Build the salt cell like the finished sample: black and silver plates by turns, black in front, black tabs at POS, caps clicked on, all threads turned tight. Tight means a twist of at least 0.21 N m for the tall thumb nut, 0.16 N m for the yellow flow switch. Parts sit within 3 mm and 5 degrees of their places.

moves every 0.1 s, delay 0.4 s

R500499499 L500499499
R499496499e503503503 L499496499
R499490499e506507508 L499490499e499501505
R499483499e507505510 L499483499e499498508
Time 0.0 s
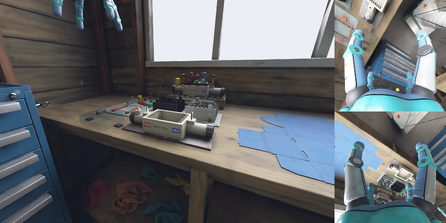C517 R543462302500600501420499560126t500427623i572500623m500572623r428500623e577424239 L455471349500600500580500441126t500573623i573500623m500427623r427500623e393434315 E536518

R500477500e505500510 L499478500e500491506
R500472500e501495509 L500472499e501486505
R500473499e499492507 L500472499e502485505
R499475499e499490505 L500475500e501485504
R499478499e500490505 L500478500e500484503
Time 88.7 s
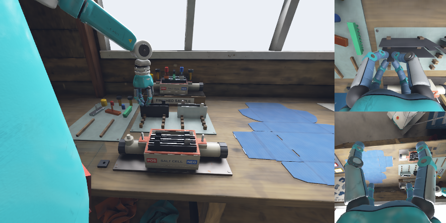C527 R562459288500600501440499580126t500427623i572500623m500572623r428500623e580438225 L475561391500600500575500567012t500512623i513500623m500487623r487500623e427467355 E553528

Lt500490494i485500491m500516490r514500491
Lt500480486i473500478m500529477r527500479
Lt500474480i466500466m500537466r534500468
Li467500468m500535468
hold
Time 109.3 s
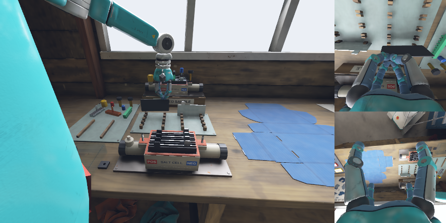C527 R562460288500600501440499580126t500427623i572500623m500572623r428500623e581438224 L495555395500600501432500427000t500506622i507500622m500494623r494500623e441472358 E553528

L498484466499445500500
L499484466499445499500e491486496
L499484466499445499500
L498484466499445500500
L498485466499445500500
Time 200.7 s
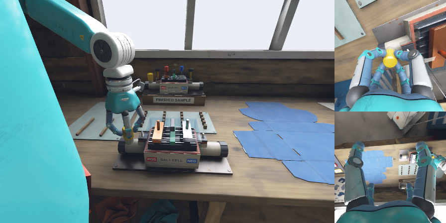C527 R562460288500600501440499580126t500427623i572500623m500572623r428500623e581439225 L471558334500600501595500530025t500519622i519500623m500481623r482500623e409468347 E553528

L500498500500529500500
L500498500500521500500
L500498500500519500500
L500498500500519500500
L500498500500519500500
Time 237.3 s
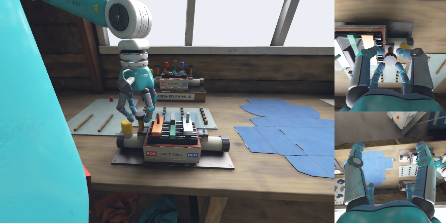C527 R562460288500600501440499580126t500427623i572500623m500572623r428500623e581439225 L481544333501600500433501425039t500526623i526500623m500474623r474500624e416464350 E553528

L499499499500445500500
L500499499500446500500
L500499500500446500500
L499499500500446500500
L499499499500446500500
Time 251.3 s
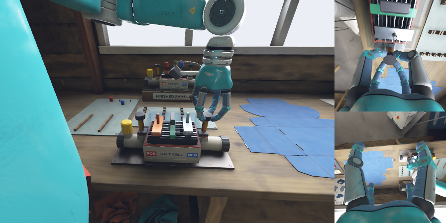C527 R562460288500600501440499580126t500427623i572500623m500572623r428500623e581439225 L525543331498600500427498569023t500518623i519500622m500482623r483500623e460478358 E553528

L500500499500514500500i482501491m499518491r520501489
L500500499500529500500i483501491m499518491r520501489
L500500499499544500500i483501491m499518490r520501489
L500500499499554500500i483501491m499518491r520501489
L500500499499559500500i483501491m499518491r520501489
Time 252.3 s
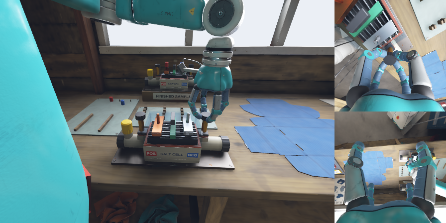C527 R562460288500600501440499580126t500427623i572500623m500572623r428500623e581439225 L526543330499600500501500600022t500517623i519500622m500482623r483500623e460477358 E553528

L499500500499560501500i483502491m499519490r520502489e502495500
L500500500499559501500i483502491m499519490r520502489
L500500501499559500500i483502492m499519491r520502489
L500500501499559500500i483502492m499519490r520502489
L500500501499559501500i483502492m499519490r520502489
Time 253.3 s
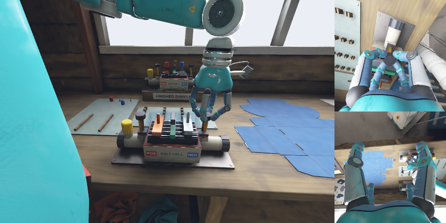C527 R562460288500600501440499580126t500427623i572500623m500572623r428500623e581439225 L526543330499600501580501440022t500517623i518500622m500482623r483500623e461474358 E553528

L501500501499559500500i483502492m499519491r521502489e501496500
L501500501499560500500i484502492m499519491r521502489
L501500500499559501500i484502493m499518491r521502489
L501500500499560501500i484502493m498518491r521502489
L501500500499559500500i484502493m498518491r521502489
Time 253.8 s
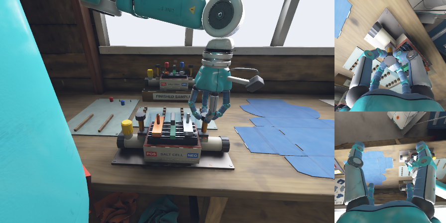C527 R562461288500600501440499580126t500427623i572500623m500572623r428500623e581439225 L525544330499600501483500401022t500517623i518500622m500482623r483500623e462472358 E553528

L501500500499557500500t500489495i487502495m499514494r516502492
L501500500500550500500t500496498i495501498m500505498r506501497e502495500
L501500500500539500500t500501500i501500500m500499500r499500500
L500500499500522501500t500502500i502500500m500498500r498500500
L500500500500508501500t500503500i503500500m500497500r497500500
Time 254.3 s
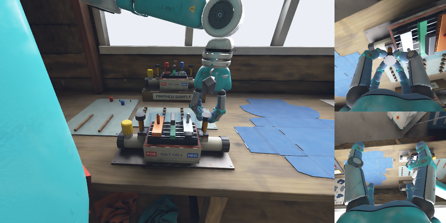C527 R562460288500600501440499580126t500427623i572500623m500572623r428500623e582439225 L525544331499600500402499481022t500517623i518500622m500482623r483500623e462471358 E553528

L500500500500502500500t500503500i503500500m500496500r496500500
Lt500506500i507500500m500494500r493500500
L499498499t500504500i505500501
Lt500503500i502500501
L499498499500497500500
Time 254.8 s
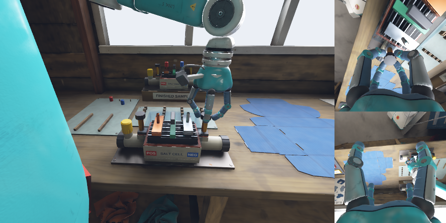C527 R562460288500600501440499580126t500427623i572500623m500572623r428500623e581439225 L526543331498600501404498528028t500521623i522500622m500479623r480500624e462469357 E553528

L499499499500485500500
L499499500501471500500
L500499500501456499500
L500499499501446499500
L499498499501442499500
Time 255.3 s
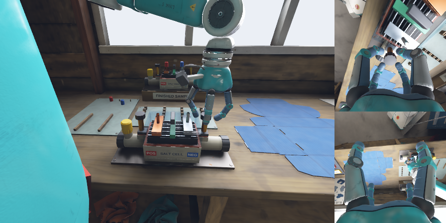C527 R562460288500600501440499580126t500427623i572500623m500572623r428500623e581439225 L526543330499600501403499526038t500526623i526500623m500474623r474500624e462469358 E553528

L499498499501441499500
L499499500501441499500e499502500
L500499500501441500500
L500499499501441500500
L499499499501441499500
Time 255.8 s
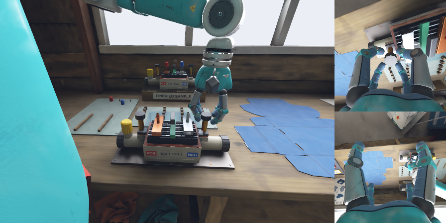C527 R562460288500600501440499580126t500427623i572500623m500572623r428500623e581439225 L526543330499600501416500446039t500526623i526500623m500474623r473500624e462471358 E553528

L499498500501440499500e499501500
L499498500501440499500
L500499499501441499500
L499499499501441499500
L499499500501441500500
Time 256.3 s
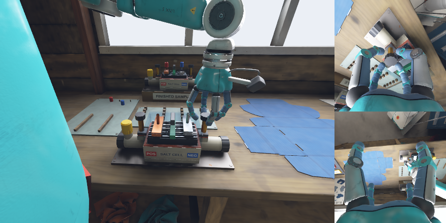C527 R562460288500600501440499580126t500427623i572500623m500572623r428500623e581439225 L526544330499600501521501402039t500526623i526500623m500474623r473500624e461473358 E553528

L499498500501441500500e500502500
L500498499501441500500
L500499499502440499500
L499499499502440499500
L499499499501441500500e500502500
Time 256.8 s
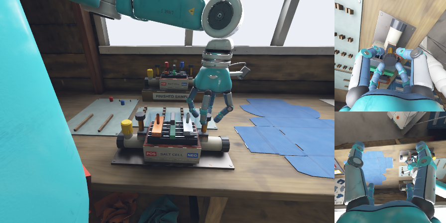C527 R562460288500600501440499580126t500427623i572500623m500572623r428500623e581439225 L526544331499600500594501466039t500526623i526500623m500474623r473500624e461475358 E553528

L499499499501442500500
L500498500501442499500
L499499500501441499500
L499499500501441499500t500496500i495500500m500504501r505500500
L500499499501441500500t500495500r506500500e500503500
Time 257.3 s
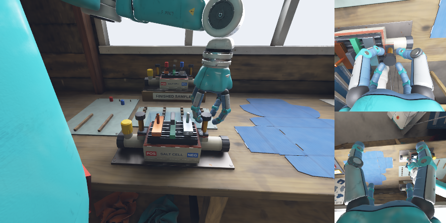C527 R562460288500600501440499580126t500427623i572500623m500572623r428500623e581439225 L526544330499600501564500576039t500526623i526500623m500474623r473500624e461476358 E553528

L500498499501442500500t500495500i494500500m500505500r506500500
L500498499501451499500t500495500i494500500m500506500r506500500
L499499499501465499500t500495500i494500500m500506500r506500500
L499499499500493500500t500497500i499500499m500506499r506500499
L500499499499522500500t500500499m500502499
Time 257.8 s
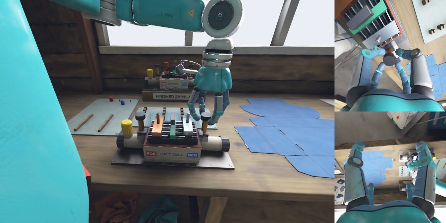C527 R562460288500600501440499580126t500427623i572500623m500572623r428500623e581439225 L526544331499600500461499592032t500522623i522500623m500477624r477500624e460478357 E553528

L500499499499543501500t500495497i490500496m500508496r508500496e503495500
L499499499499554501500t500490496i484500494m500512494r512500494
L499498500499559500500t500490496i484500494m500513494r512500494
L499498500499560500500
L499498500499560500500r512500494
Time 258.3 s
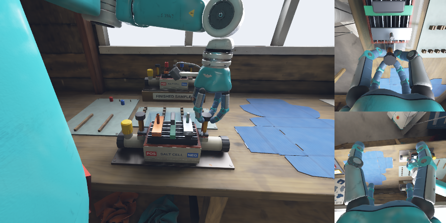C527 R562460288500600501440499580126t500427623i572500623m500572623r428500623e581439225 L526544330499600500439499580025t500520624i521500624m500481624r482500624e460479357 E553528

L499498500499559500500i485500493m500513494r513500494e501494500
L499498500499559500500
L500498500500559500500t500490496i484500493m500514494r514500493
L500498501500559500500t500489495i482500492m500516493r516500492
L500498501499560500500t500488494i481500490m500518491r517500491
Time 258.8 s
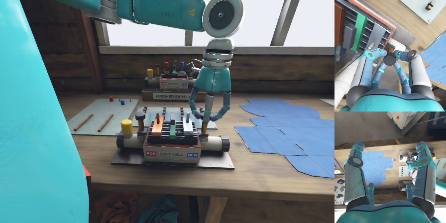C527 R562460288500600501440499580126t500427623i572500623m500572623r428500623e581439225 L526544330499600500541500591023t500518623i519500624m500482623r483500623e461477358 E553528

L500498501499559501500
L500498501499559501500i481500491e502495500
L500498501499558500500i482500491r518500491
L500498501499559500500
L500498501499559500500
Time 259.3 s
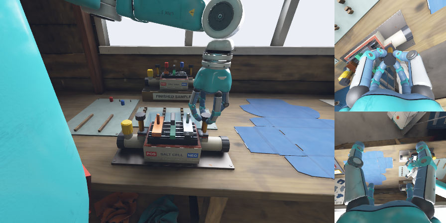C527 R562460288500600501440499580126t500427623i572500623m500572623r428500623e581439225 L526544330499600501600501504023t500518623i519500624m500482623r483500623e461475358 E553528

L501498501499559500500e501496500
L501498500499559500500
L501498500499559500500
L501498500499560500500
L501498500499559501500e502496500
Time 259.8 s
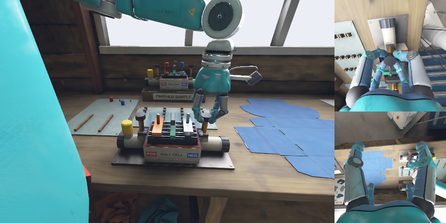C527 R562461288500600501440499580126t500427623i572500623m500572623r428500623e581439225 L525544330499600500538501408022t500518623i518500623m500482623r483500623e461473358 E553528

L501498500500559501500
L501498500499560500500
L501498500499560500500
L500498499499557500500t500491496i486500494m500513494r514500493e501496500
L500498499500550500500t500497499i495500498m500504498r505500498
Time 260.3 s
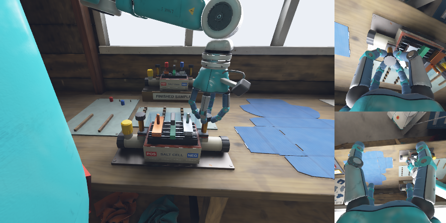C527 R562460288500600501440499580126t500427623i572500623m500572623r428500623e581439225 L525544330499600500443499418022t500518623i519500623m500482623r483500623e462472358 E553528

L500498499500538500500t500501500i501500500m500499500r499500500
L500498499500521501500t500502500i502500500m500498500r498500500
L500499499500508501500t500503500i503500500m500497500r497500500
Lt500504500i503500500m500496500r496500500
Lt500506500i505500500m500494500r493500500
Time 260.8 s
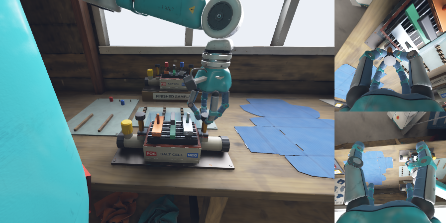C527 R562460288500600501440499580126t500427623i572500623m500572623r428500623e581439225 L525544331499600501401499515024t500519623i520500624m500482623r482500624e462470358 E553528

Lt500504500
hold
L499498500500497500500
L499498500500485499500
L499499500500470499500
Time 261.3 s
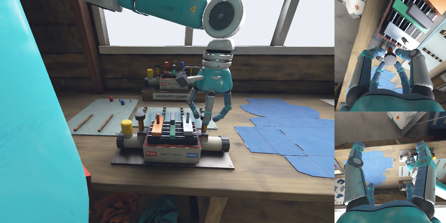C527 R562460288500600501440499580126t500427623i572500623m500572623r428500623e581439225 L526544330498600501404498528036t500525624i524500624m500476623r476500624e463470357 E553528

L499499499501456500500i500500499r500500499
L500498499501446500500e501500500
L500498499501442499500
L499499500501441499500
L499499499501441499500
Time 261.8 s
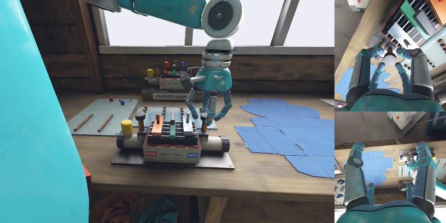C527 R562460288500600501440499580126t500427623i572500623m500572623r428500623e581439225 L526544331499600500400499505039t500526624i526500624m500474623r474500624e462470358 E553528

L500499499501441500500
L500498499501441500500
L499499500501441499500e499500500
L499499500502441499500
L499498500501441500500
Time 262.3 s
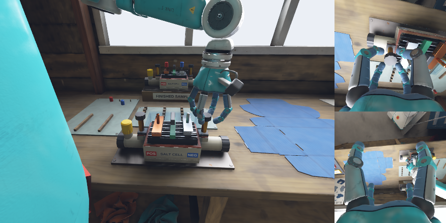C527 R562460288500600501440499580126t500427623i572500623m500572623r428500623e581439225 L526544331499600500447500415039t500526624i526500623m500474623r474500623e462472358 E553528

L499499499501441499500
L500499500501441499500
L499498500501441500500
L499498499501441500500
L500498499502441499500e500502500
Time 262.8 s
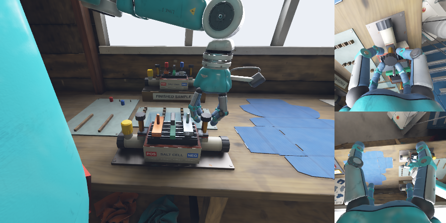C527 R562460288500600501440499580126t500427623i572500623m500572623r428500623e581439225 L526544330498600500552501415039t500526624i526500623m500474623r474500623e462473358 E553528

L499499499501441499500
L499499499501441499500
L499499499501441500500
L500499499501441500500e501501500
L500499500501440500500
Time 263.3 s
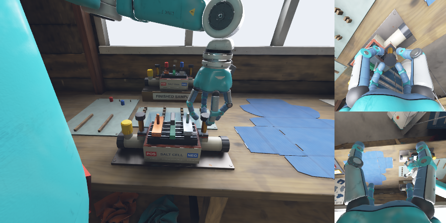C527 R562460288500600501440499580126t500427623i572500623m500572623r428500623e581439225 L526544331499600501598501520039t500526624i526500623m500474623r474500623e461475358 E553528

L499498500501440499500
L499498499501441499500t500495500i496500500m500505500r503500500
L499499499501441500500t500494499i495500500r504500500
L500499499501443500500t500494499m500506499r504500500
L500499500501450500500t500495500i495500500m500506500r504500500
